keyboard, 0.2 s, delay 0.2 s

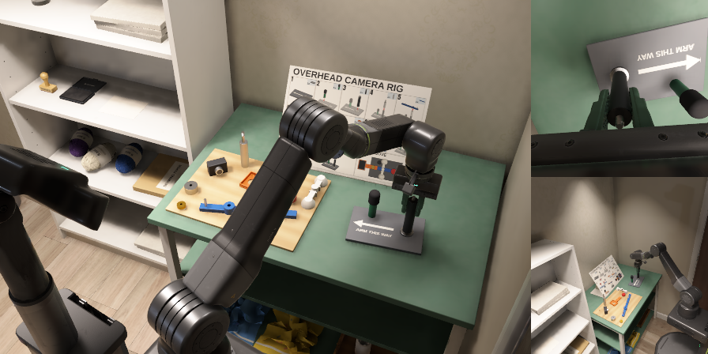R 345 1040 1013, 0 100 0, -92 0 40, 24. Camera 1143, -2 67 74, 100 3 0

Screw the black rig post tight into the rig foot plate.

> e24 x24
